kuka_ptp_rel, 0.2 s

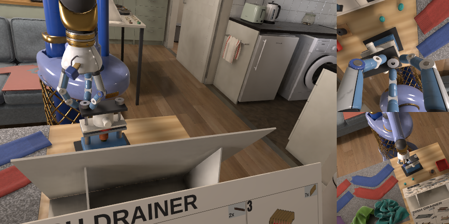R joints 15 20 -10 102 4 59 129, 468 -174 975, -1 0 -100, -91 -41 0, 32, tips 0 -24 146, 21 12 146, -21 12 146. Torso joints 503. Base. Camera 980 -381 1285, -61 61 -52, 65 75 12

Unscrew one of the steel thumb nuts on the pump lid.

PTP_REL {A1 -3.85, A2 0.40, A3 -4.73, A4 0.57, A5 1.99, A6 -0.84, A7 22.37}
GRIP(30.5)
SET_thumb({thumb_x 0.0, thumb_y -0.1, thumb_z 0.5})
SET_index({index_x -1.2, index_y -0.2, index_z 0.6})
SET_middle({middle_x -0.5, middle_y 1.0, middle_z 0.6})
